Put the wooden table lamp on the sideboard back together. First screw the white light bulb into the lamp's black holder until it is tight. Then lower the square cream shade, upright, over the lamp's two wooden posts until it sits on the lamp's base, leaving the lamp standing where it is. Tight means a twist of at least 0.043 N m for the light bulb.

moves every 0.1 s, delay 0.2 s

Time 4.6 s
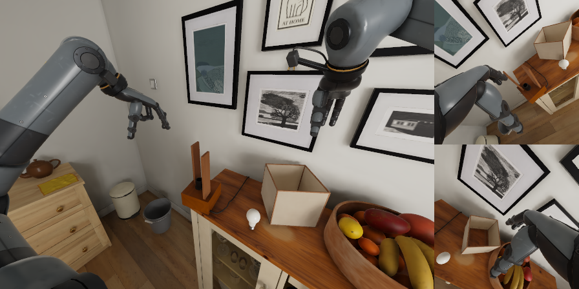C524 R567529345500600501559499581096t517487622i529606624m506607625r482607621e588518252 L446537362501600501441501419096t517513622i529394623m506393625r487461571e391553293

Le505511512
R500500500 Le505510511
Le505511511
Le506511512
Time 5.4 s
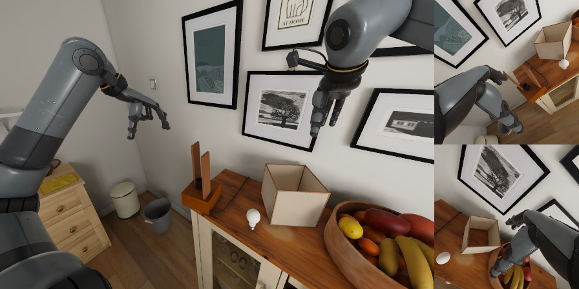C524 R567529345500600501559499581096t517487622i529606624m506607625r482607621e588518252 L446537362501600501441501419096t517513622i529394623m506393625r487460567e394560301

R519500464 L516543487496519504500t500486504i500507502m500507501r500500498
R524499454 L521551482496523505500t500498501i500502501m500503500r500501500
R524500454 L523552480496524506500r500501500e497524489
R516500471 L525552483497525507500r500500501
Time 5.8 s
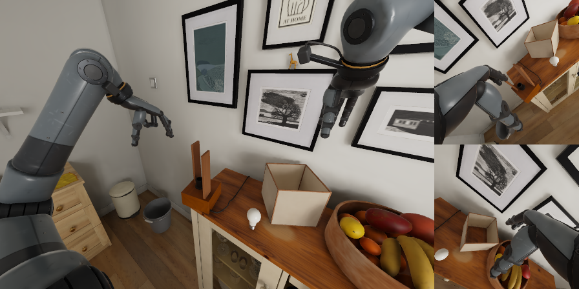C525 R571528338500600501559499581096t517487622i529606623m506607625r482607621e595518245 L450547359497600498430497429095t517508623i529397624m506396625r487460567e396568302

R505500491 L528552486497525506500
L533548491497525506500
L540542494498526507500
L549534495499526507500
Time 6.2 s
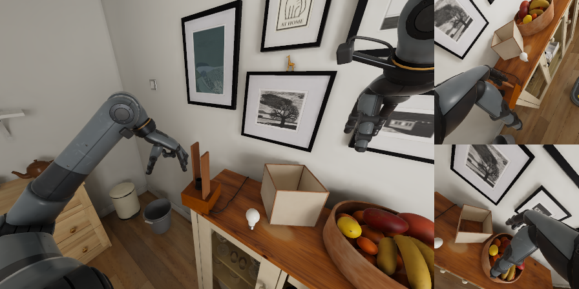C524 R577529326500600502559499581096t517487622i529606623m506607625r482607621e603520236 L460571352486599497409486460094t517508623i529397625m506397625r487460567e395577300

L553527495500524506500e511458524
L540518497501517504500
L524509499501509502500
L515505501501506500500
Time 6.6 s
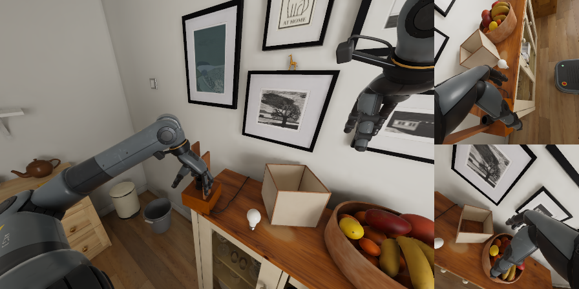C524 R577529326500600501559499581096t517487622i529606623m506607625r482607621e603520235 L480587349474597502403474498095t517509623i529397625m506397625r487460567e399565307

L513504502501505500500
L515504501501506500500
R501500499 L515505501501506501500
L514504501501505501500e509490508
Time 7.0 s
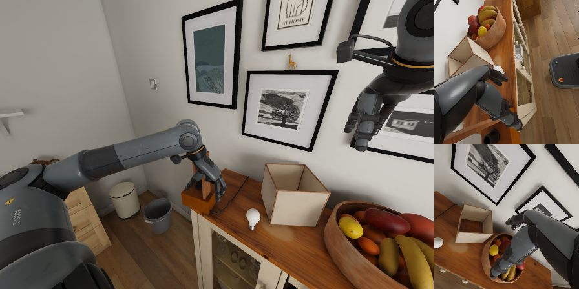C524 R577529326500600501559499581096t517487622i529606623m506607625r482607621e604520235 L489590349471596506405471510095t517509623i529397625m506397625r487460567e403554311

L518505501501506501500e514525522
L527510501501510502500e524543533
L533513501501514503500
L537514501502515504500
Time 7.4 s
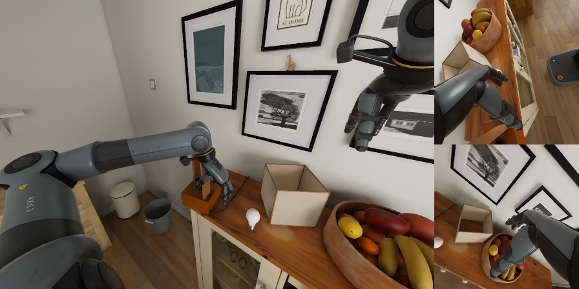C524 R577529326500600501559499581096t517487622i529606623m506607625r482607621e603520236 L495593350470595510407468518095t517509623i529397625m506397625r487460567e407551317

L546516500503518504500
L554518498504522505500
L555520498505524505500
R500500500 L550522499506526505500
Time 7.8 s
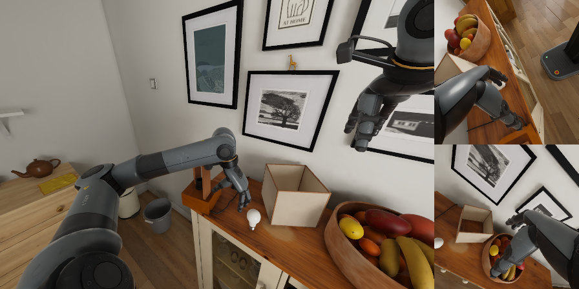C524 R577529325500600501559499581096t517487622i529606623m506607625r482607621e604520235 L512599350468593520416463538095t517509623i529397625m506397625r487460567e426568331

L539522499506528504500
L526520499507530504500
L511518498508531503500
L501515498508529502500
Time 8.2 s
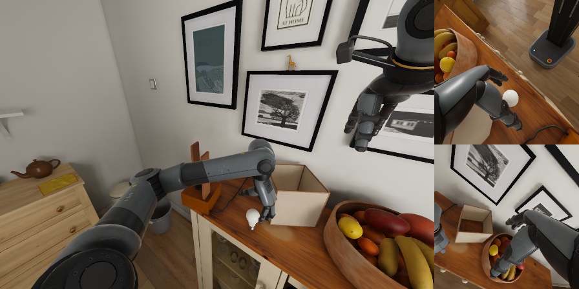C524 R577529326500600501559499581096t517487622i529606623m506607625r482607621e603520235 L534609350472588539440452564095t517509623i529397625m506397625r487460567e450575338

L498509499505518501500
hold
hold
hold
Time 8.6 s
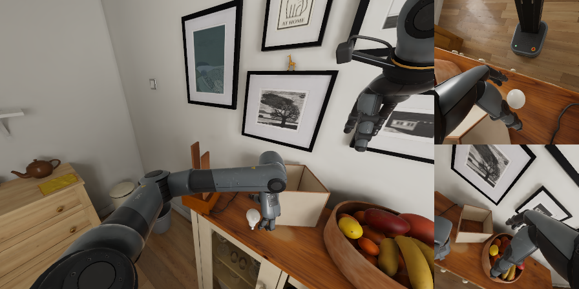C524 R577529326500600501559499581096t517487622i529606623m506607625r482607621e603520236 L538615351487581556471442576095t517509623i529397625m506397625r487460567e454577338

hold
hold
hold
R500499499
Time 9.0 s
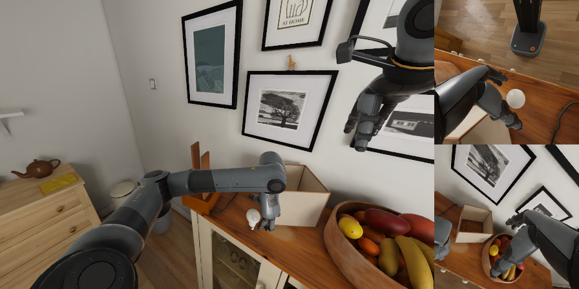C524 R577529326500600501559499581096t517487622i529606623m506607625r482607621e603520235 L537615351487582556471442576095t517509623i529397625m506397625r487460567e454577338

hold
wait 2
L500511502t500493500i499506500m500506500
L501521505t500487500i499511500m500511500
L501522506i499511500m500512500
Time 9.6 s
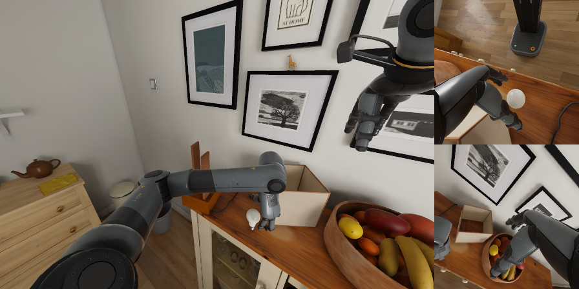C524 R577529325500600501559499581096t517487622i529606623m506607625r482607621e603520235 L537615351487582556471443576095t517509623i529397625m506397625r487460567e454577338

L500518507t500496501i500501500m500502500
L499515508t500483500i499508500m500509499r500500498
R500500499 L498512507t500497500i500500499m500501500r500500499
L499506504t500488499i500505500m500506500r500500498
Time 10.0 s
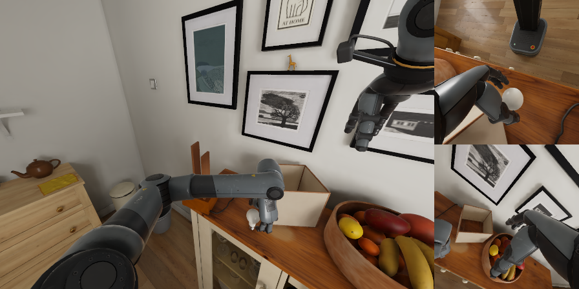C524 R577529325500600501559499581096t517487622i529606623m506607625r482607621e603520235 L538624353487582556471443576072t517497624i528408625m506408625r487460567e454580337

Lt500508500i500499500m500498501r500500501
L500500500t500507500m500499500
Li500499500
hold
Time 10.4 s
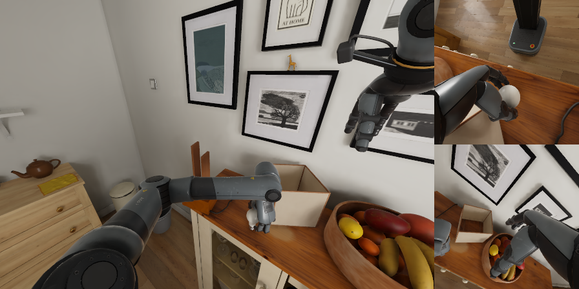C524 R577529325500600501559499581096t517487622i529606623m506607625r482607621e603520235 L537627356487582556471443576059t517488624i527412625m506412625r487460565e453581337

Lt500500499i500501500m500502500
Lt500494500i499506500m500507500
Lt500489500i499511500m500512500
Lt500488500i499511500m500512500
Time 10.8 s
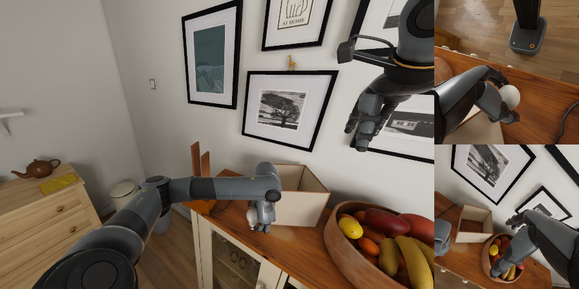C524 R577529325500600501559499581096t517487622i529606623m506607625r482607621e603520235 L537627356487582556471442576068t517496624i527411625m506411624r487460567e453581337

Lt500490500i499510500m500505500
Lt500502500i500501500
Lt500498499i500501499m500501499r500500499
Lt501493499i500503499m500503499r500500497
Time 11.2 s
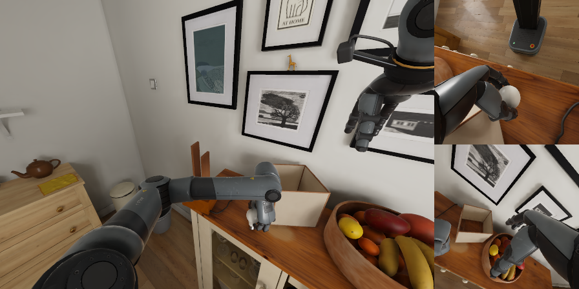C524 R577529325500600501559499581096t517487622i529606623m506607625r482607621e603520235 L537627356487582556471442576050t517487624i526421625m506422625r487460567e453581337

L500498500
L499487500500498500500t501491500i500505500m500504500r500500497
L499471501500494500500r500500497
L498457502500487500500r500500497
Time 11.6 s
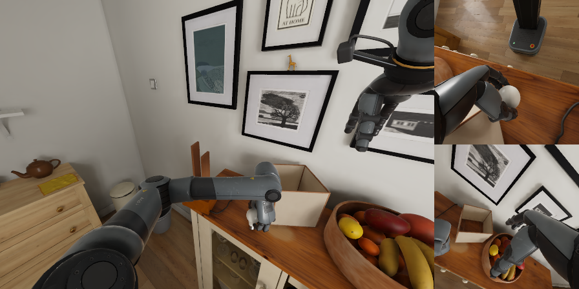C524 R577529325500600501559499581096t517487622i529606623m506607625r482607621e603520235 L537627356487582556471442576049t517487623i527420624m506422624r487460564e453581337

L497449504500480500500m500504499r500500497
L496445506500476500500e505471506
L496445506500476501500r500499497e505462506
L496445506500476501500e502456504
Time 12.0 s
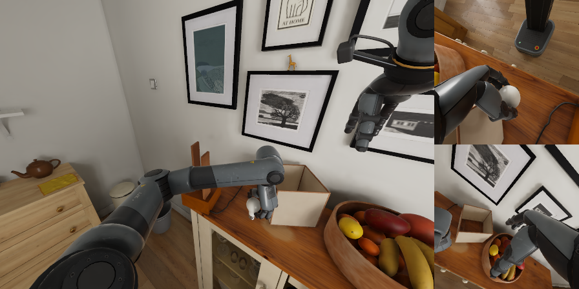C524 R577529325500600501559499581096t517487622i529606623m506607625r482607621e603520235 L536610356477582553457443569049t517487624i527421625m506422625r487460561e455575339

L495445506500476500500e501452501
L495445506500475500500r500499498e501454498
L495445506500475500500e502456495
L494445507500476500500e504458493
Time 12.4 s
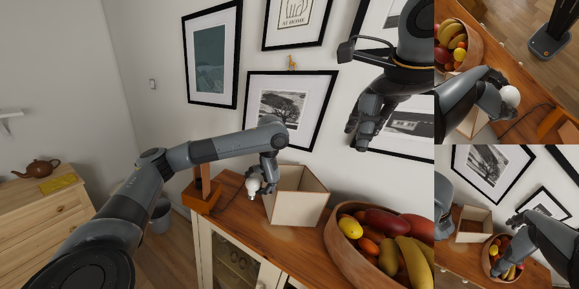C524 R577529325500600501559499581096t517487622i529606623m506607625r482607621e603520235 L533585359459582541434443549049t517487624i526421625m506423625r487459558e456556340

L493445508501476500500e504459491
L487449512501476500500e501461489
L478454518500476500500e495467488
L468467525500479500500e488477489
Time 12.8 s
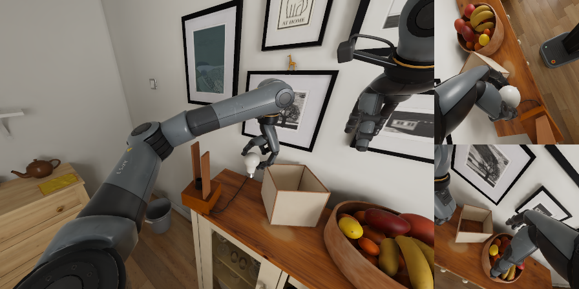C524 R577529325500600501559499581096t517487622i529606623m506607625r482607621e603520235 L530561361447582523421443521049t517487624i526421625m506423625r487458556e457537337

L460481531501483500500e483489493
L456492534500487500500e481499497
L455498534500489500500e482502498
L455500534500490501500e484502497
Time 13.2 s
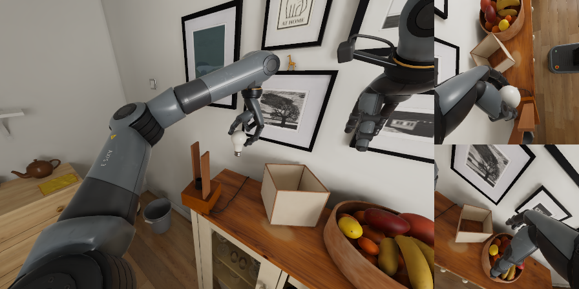C524 R577529325500600501559499581096t517487622i529606623m506607625r482607621e603520236 L517546371443582505418443495049t517487624i526421625m506423625r487458556e452526333

L456499533501490501500
L456500532501490501500
L456503531500490500500
L465514526500492500500
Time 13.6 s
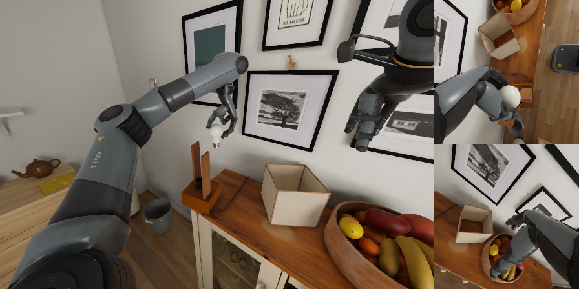C524 R577529325500600501559499581096t517487622i529606623m506607625r482607621e603520235 L497545386443582495420443481049t517487624i526421625m506423625r487458556e445527332

L476527519501495501500
L487536510
L496539503500500500500
L499540500
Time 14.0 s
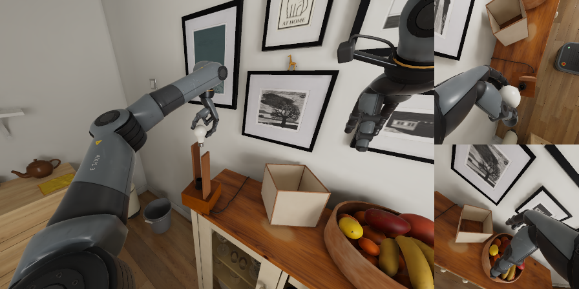C524 R577529325500600501559499581096t517487622i529606623m506607625r482607621e604520235 L481552397444582487423443471049t517487624i526421625m506423625r487458556e442531332

L499540499e486508497
L499540499e488507497
L499540500e490509498
L500541500e492512500
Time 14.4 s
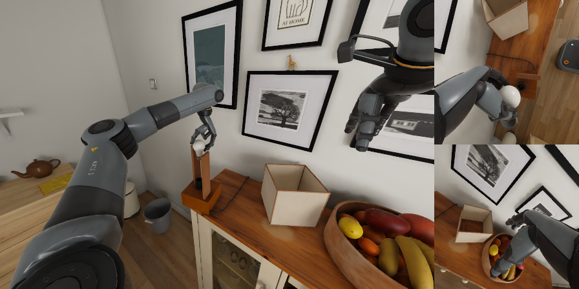C524 R577529325500600501559499581096t517487622i529606623m506607625r482607621e603520235 L480569398443581487424442471049t517487624i526421625m506423625r487458556e435536332

L500540500
L500533500
L500523500
L500512499
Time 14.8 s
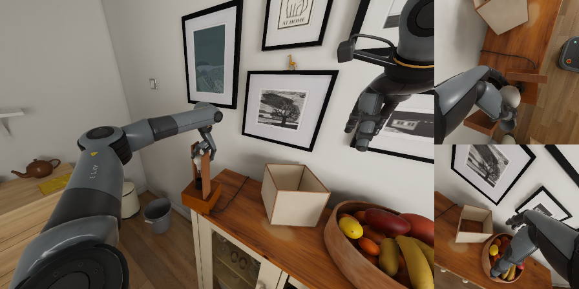C524 R577529325500600501559499581096t517487622i529606623m506607625r482607621e603520235 L480587398443581487424442471049t517487624i526421625m506423625r487458556e432541332

hold
hold
hold
hold
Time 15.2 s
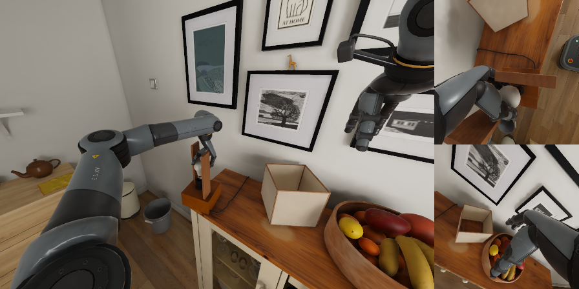C524 R577528325500600501559499581096t517487622i529606623m506607625r482607621e603520235 L480594398444582487423442471049t517487624i526421625m506423625r487458556e431542332

L498501501
L497502501
L496502501
L496502501
L498504500
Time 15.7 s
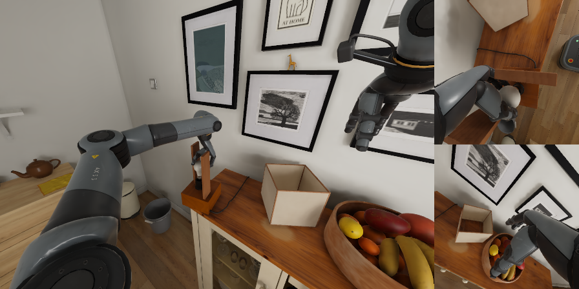C524 R577529325500600501559499581096t517487622i529606623m506607625r482607621e603520235 L479594398444582487423443471049t517487624i526421625m506423625r487458556e431542332

L500506500
L500506500
L500505500
L500504500
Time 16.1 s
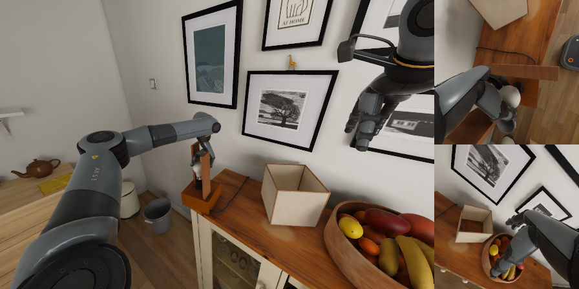C524 R577528325500600501559499581096t517487622i529606623m506607625r482607621e603520235 L478596399444582487423443471049t517487624i526421625m506423625r487458556e430543332

L500503499
hold
L500501500
hold
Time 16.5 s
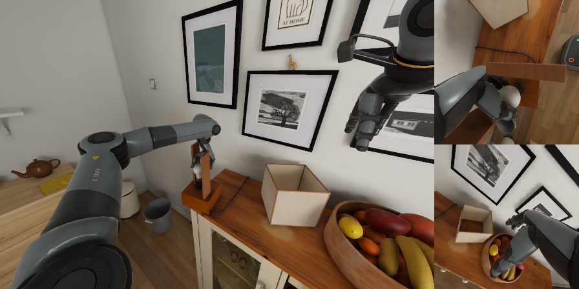C524 R577529325500600501559499581096t517487622i529606623m506607625r482607621e603520235 L478598399444582487423443471049t517487624i526421625m506423625r487458556e430543332

L500500500499500500500
hold
hold
L500503499
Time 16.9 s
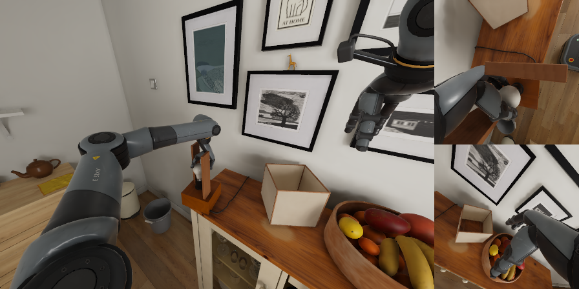C524 R577529325500600501559499581096t517487622i529606623m506607625r482607621e603520235 L478599399444582487423442471049t517487624i526421625m506423625r487458556e430544332

L500507499500501500500
L500505499496509499500
L500501499492517498500
L500501499491521498500t500492499r500499500
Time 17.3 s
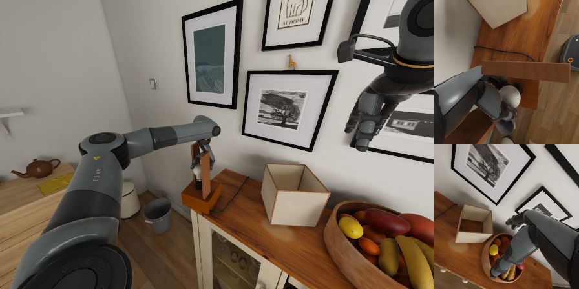C524 R577528325500600501559499581096t517487622i529606623m506607625r482607621e603520235 L478600399444581487423442472049t517487624i526421625m506423625r487458556e430544332

L500501499491520499500
L500501499494512500500
hold
hold
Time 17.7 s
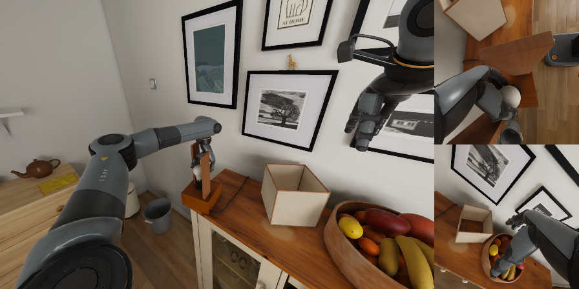C524 R577529325500600501559499581096t517487622i529606623m506607625r482607621e603520235 L478600399442581493418442502049t517487624i526421625m506423624r486457556e434546334

Lt500494500i500503500m500502500
L499499500t500498500i500501500m500501500
Lt500501500i500499500m500499500
L499500500501497500500t500502500i500499500m500499500
L499500500507484500500t500502500i500498500m500498500
L499500500514471502500t500503500i500498500m500498500
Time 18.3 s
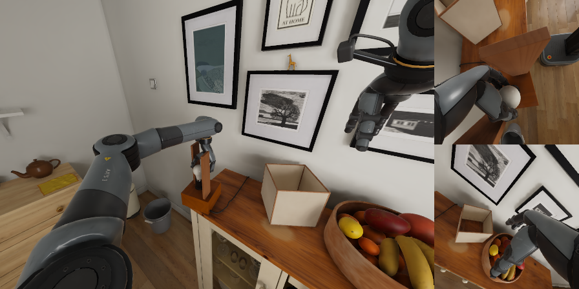C524 R577529325500600501559499581096t517487622i529606623m506607625r482607621e603520235 L478600399442581493419442505051t516489624i527420625m506422624r486457556e435546335

L500500500517465505500i500497500m500497500e486491492
L500500501516462508500t500501500m500496500r500501504
L501500502515462510500r500503506
L502501503512465512500t501499500r500503507
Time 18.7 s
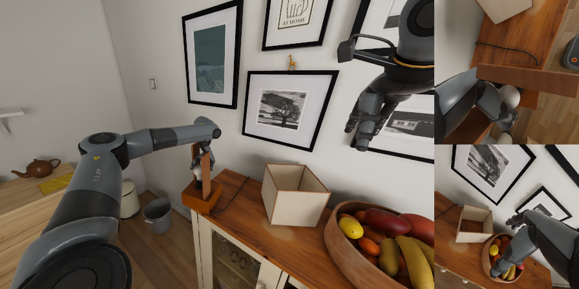C524 R577528325500600501559499581096t517487622i529606623m506607625r482607621e604520235 L478600399443580484430442459056t516491624i527417625m506419624r486457556e430544332

L502500502507479508500r500501506
Lm500499500r500500504
hold
L499500499500500500500
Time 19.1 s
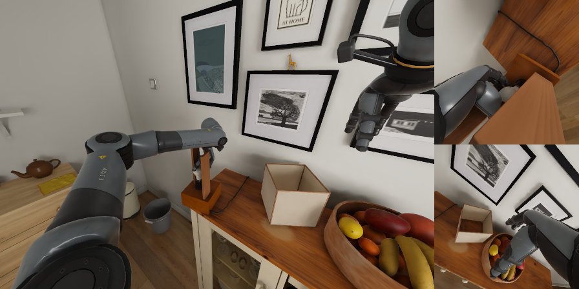C524 R577529325500600501559499581096t517487622i529606623m506607625r482607621e603520235 L478601399442576471461443428058t517491624i527417625m506417624r487460564e432544333

hold
Lt500497500i500502500m500503500r500500501
Lt500495500i500504500m500505500
Lt500499500
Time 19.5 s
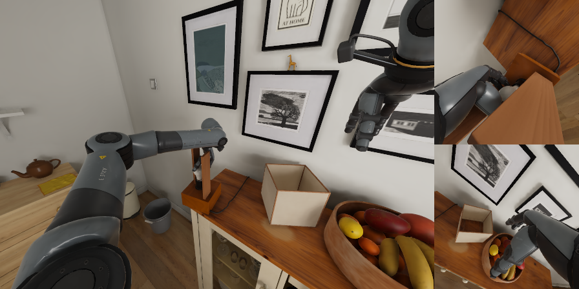C524 R577528325500600501559499581096t517487622i529606623m506607625r482607621e604520235 L478601399442576471461443428058t517491624i527417625m506416624r487460566e433544333

L500499500499502499500i500505500m500505500
L500499500498507497500t500498500i500501500m500500501
L500500499495518493500t500493500i500502500m500501500r500500499
L500500498490529490500t500489499i500503499m500502499r500500497
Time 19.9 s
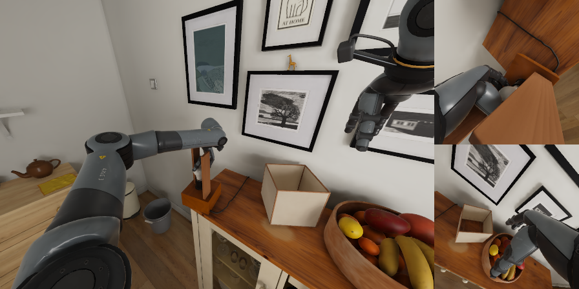C524 R577528325500600501559499581096t517487622i529606623m506607625r482607621e603520235 L478600399442576472459442430052t517490624i526421625m506422624r487460567e432544333

L499499498487535490500t500488499i500504499m500503499
L499500499485537491500t501488499i500506499m500505499r500500497
L500500499484536494500i499508499r500500497e513503508
L501500499484532497500m500506499r500500497
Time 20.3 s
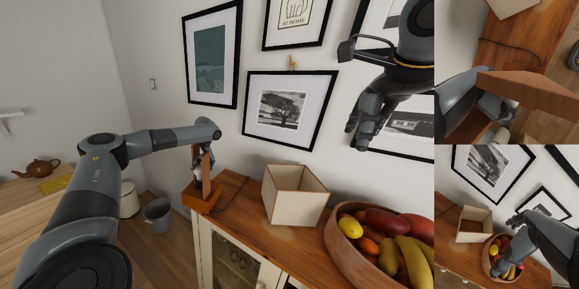C524 R577528325500600501559499581096t517487622i529606623m506607625r482607621e604520236 L478600399443581486426442465049t517487623i527420625m506422624r487460564e430544332

L501499499490520499500r500500497
Lr500500497
hold
Lm500504499r500499498
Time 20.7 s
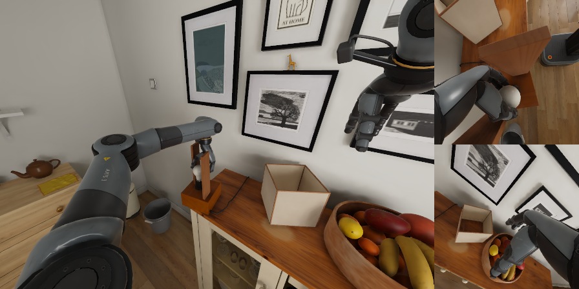C524 R577529325500600501559499581096t517487622i529606623m506607625r482607621e603520235 L478601398442581494418442506048t517487623i526421625m506423624r487460560e435546334

Lt500492500i500506500m500503500
Lt500497500i500502500m500501500r500500501
L500500499t500501500i500499500m500499500
Lt500501500i500499500m500499500
L499500500501497500500t500502500i500498500m500498500
L499500500507485501500t500502500i500498500m500498500
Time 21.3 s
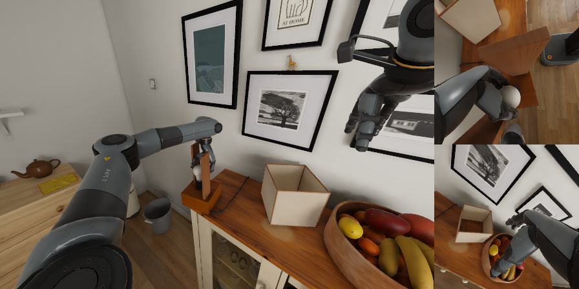C524 R577529325500600501559499581096t517487622i529606623m506607625r482607621e603520235 L478601399442581494418442506051t517488624i527420625m506422624r487459559e435546334

L499500501513471502500t500503500i500497500m500497500
L500500501516464504500t500502500m500496500r500500501
L500500501517462508500t500501500r500501504e493493495
L501501501515462511500t500499500r500500505
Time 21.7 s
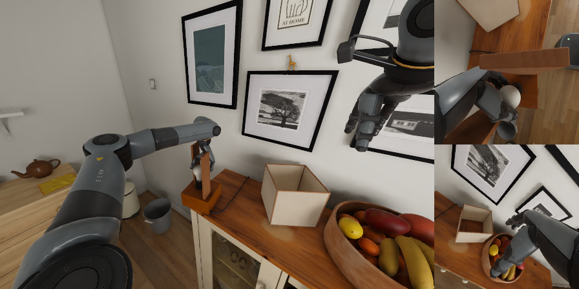C524 R577529325500600501559499581096t517487622i529606623m506607625r482607621e603520235 L478601399443581487423442473056t517491624i527417625m506419624r487459560e431545333

L502500502512465511500r500500505
L502501502507479508500
Lr500500502
L499500500
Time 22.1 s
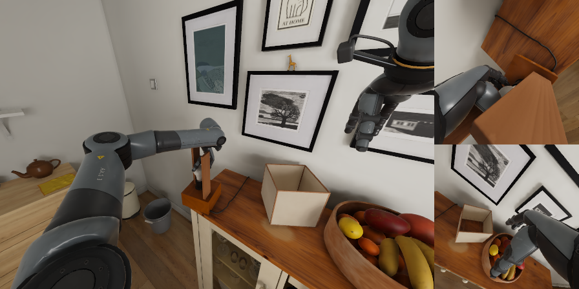C524 R577529325500600501559499581096t517487622i529606623m506607625r482607621e603520235 L478601399442576472459443429057t517491624i527416625m506417624r487460565e432544333

hold
hold
hold
Lt500495500i500504500m500505501
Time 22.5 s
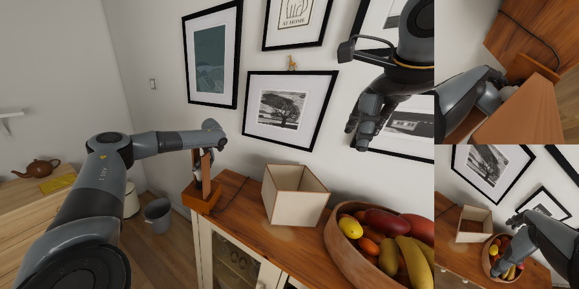C524 R577529325500600501559499581096t517487622i529606623m506607625r482607621e604520235 L478601399442576471461443428058t517491624i527416625m506417624r487460566e433544333

Lt500499500
L500500499499502499500i500504500m500505500
L500500499498506497500i500505500m500504500
L500499499495518493500t500496500i500501500m500502499
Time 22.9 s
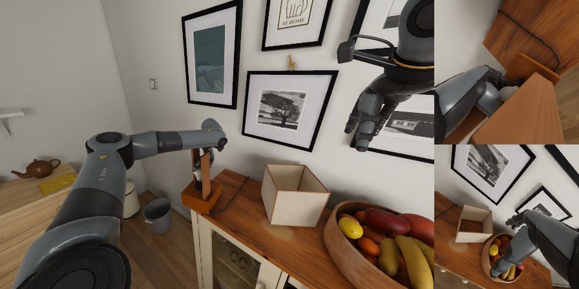C524 R577529325500600501559499581096t517487622i529606623m506607625r482607621e603520235 L478601399441576471461442428053t517490624i527420625m506421625r487460566e433544333

L500499498490530490500t500492499i500502499m500503499r500500498
L499499498487535490500t501488499i500503499m500503499r500500497
L499499499485536491500i500504499m500504499
L500499499484536494500t500489499i499507499m500506499r500500497
